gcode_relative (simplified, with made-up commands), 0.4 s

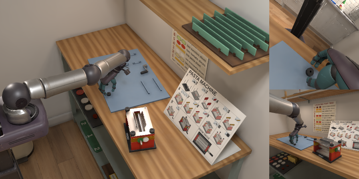R 559 240 43, 0 -1 -100, -100 -2 0, 36, tips 15 21 124, 24 73 125, 6 72 125, -10 40 66, -21 39 59. Base. Camera 64 -1123 1290, 33 68 -65, 89 -45 -1

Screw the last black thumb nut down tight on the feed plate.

G91 G1 X0.4 Y0.7 Z-11.3 A0.4 B-0.1 C0.0 S36.2
